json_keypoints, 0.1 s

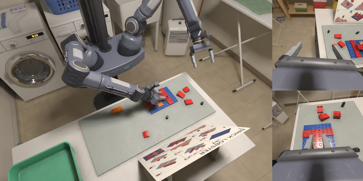R 474 145 897, 2 77 -64, 100 -2 0, 30. L 458 451 1003, 75 -14 -64, -18 -98 0, 110. Base. Camera 909 -254 1748, -52 27 -81, 49 87 -2
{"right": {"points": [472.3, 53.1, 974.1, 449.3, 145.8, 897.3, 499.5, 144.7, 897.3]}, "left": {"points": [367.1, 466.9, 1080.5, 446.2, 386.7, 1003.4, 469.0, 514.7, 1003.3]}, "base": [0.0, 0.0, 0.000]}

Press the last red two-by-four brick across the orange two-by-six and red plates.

{"right": {"points": [471.5, 54.1, 967.3, 463.9, 145.8, 889.7, 483.9, 145.2, 889.6]}, "left": {"points": [367.5, 467.0, 1080.2, 446.5, 386.8, 1003.0, 469.4, 514.8, 1003.0]}}
